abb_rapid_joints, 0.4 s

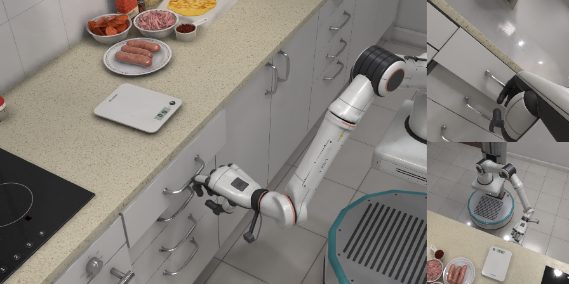R joints -68 56 89 107 -83 -12, 550 535 733, 65 -7 -76, 76 -5 65, 4, tips 24 48 154, 25 86 157, 9 62 105, -14 57 94, -30 56 84. Torso joints 409. Camera -112 1458 1941, 42 -63 -66, -85 -53 -3
MoveAbsJ [-67.7,56.3,89.2,106.8,-83.4,-12.0], vmax, fine, tool0;
g_MoveTo 4.3;
Set_thumb [24.3,48.3,154.3];
Set_index [25.0,86.2,157.3];
Set_middle [9.0,61.8,105.3];
Set_ring [-14.5,57.0,93.9];
Set_little [-30.2,55.6,84.5];
Set_torso [409.1];

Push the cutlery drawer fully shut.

MoveAbsJ [-64.3,57.7,86.0,103.4,-80.3,-14.2], vmax, fine, tool0;
g_MoveTo 5.3;
Set_thumb [23.9,48.7,154.5];
Set_index [24.3,88.6,158.0];
Set_middle [8.7,62.2,105.5];
Set_ring [-14.6,57.1,93.9];
Set_little [-29.1,55.5,84.2];
